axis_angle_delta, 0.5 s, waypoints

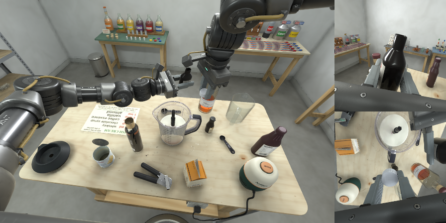R 531 -95 352, 11 3 -99, 92 39 11, 30. L 649 -42 313, 42 -91 -3, -89 -41 -19, 34. Base. Head 5 49. Camera 129 6 692, 66 6 -75, 9 -100 0

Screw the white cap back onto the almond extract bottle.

right position: 7.5 4.9 7.5; rotation: 0.23 -0.28 0.93 10.5; gripper: 2.2
left position: -0.1 0.1 0.0; gripper: 2.6
base: 0.0 0.0 0.0
